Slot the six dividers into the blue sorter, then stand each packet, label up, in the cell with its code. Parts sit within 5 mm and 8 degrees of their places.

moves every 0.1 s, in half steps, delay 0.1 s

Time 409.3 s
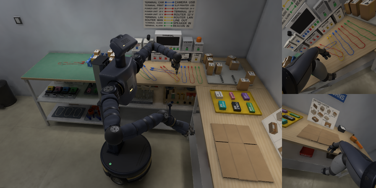C538 R572727439525595520593483467067t515506625i524588626m506588625r490540567l479539559e476675390 L585725619500600500488500401060t515491624i524416626m506416625r490460566l478461560e531676652

Le500500500 B570500520
Le500500500 B567500519
Le500500500 B564500519
B560501517
B556501516
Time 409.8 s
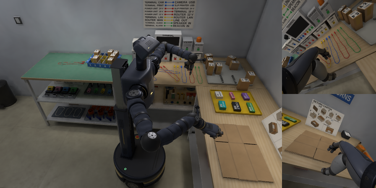C538 R612727435523595522595483473067t515506625i524588626m506588625r490540567l479539559e518675381 L614725616499600500495500400060t515491624i524416626m506416625r490460566l478461560e557676646

B552500514
B548500512
B542500512
B537500512
L498498501 B532500510
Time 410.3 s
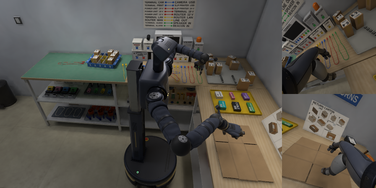C538 R641728434522595523596483477067t515506625i524588626m506588625r490540567l479539559e548675376 L634725614499600500499500400060t515491624i524416626m506416625r490460566l478461560e575676642

B526500508
B519500506
B513500504
B508500502
hold
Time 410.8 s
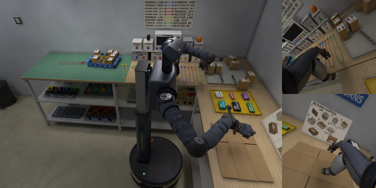C538 R653728435522595523596483479067t515506625i524588626m506588625r490540567l479539559e560675374 L643725615499600500502500400060t515491624i524416626m506416625r490460566l478461560e582676641

hold
hold
hold
hold
hold
